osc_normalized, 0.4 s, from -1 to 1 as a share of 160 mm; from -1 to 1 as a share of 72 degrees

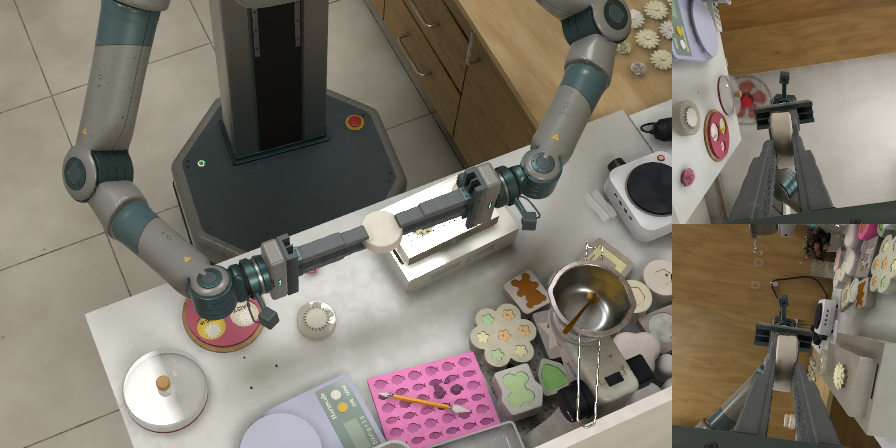R 588 -48 957, -8 100 0, 0 0 -100, 20. L 583 31 958, 8 -100 0, 0 0 100, 19. Base. Camera 1384 -390 2545, -46 17 -87, 32 95 2

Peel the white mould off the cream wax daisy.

[0.104, -0.027, -0.148, -0.226, -0.020, 0.002, 0.85, 0.098, -0.028, -0.148, 0.230, 0.019, 0.000, 0.85, 0.000, 0.000, 0.000]
